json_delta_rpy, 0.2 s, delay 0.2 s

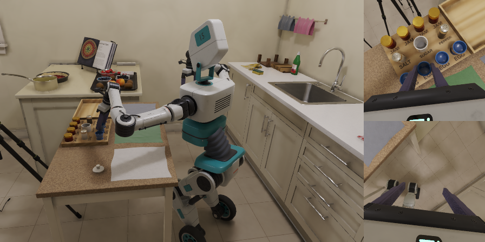R 362 -250 140, 0 0 -100, 0 -100 0, 128. L 455 454 68, 34 16 -93, 44 -90 0, 43. Base. Camera -699 1171 744, 56 -71 -44, -77 -63 4

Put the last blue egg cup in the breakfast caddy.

{"left": {"position": {"x": 0.2, "y": 0.0, "z": -6.1}, "grip": 0.32}}
